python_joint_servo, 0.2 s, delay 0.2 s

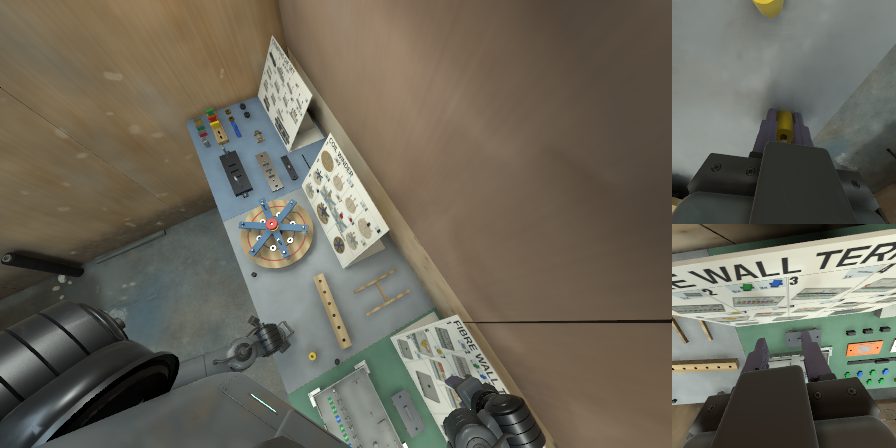R joints -35 10 0 133 45 -102 -9, 220 -324 227, 0 0 -100, -50 -87 0, 46. L joints -38 23 -33 102 10 -59 -76, 84 170 16, 0 0 -100, -96 29 0, 22. Torso joints 680. Base. Head 29 68. Camera 210 28 968, 33 18 -93, 48 -88 0
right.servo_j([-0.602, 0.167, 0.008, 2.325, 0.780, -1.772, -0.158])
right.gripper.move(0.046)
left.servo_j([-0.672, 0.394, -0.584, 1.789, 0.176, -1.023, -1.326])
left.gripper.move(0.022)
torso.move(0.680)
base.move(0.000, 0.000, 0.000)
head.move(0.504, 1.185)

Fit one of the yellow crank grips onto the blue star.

left.servo_j([-0.699, 0.413, -0.528, 1.879, 0.123, -1.083, -1.315])
left.gripper.move(0.000)
head.move(0.502, 1.185)
